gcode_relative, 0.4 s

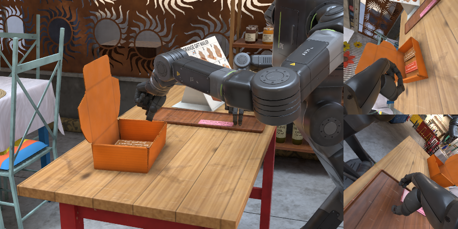R 108 -355 32, 1 1 -100, 38 92 2, 63, tips 15 8 124, 24 86 125, 6 86 126, -10 41 66, -21 39 60. L 485 76 175, 35 -7 -94, -5 99 -9, 0, tips 16 -41 106, 20 -50 107, 6 -45 63, -10 -43 56, -22 -42 51. Base. Camera 550 1334 574, -10 -95 -29, -99 11 0

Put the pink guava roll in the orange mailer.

T1 G91 G1 X6.2 Y-4.7 Z-10.6 A0.0 B0.0 C0.0 S63.1
T2 G91 G1 X-0.4 Y0.4 Z0.1
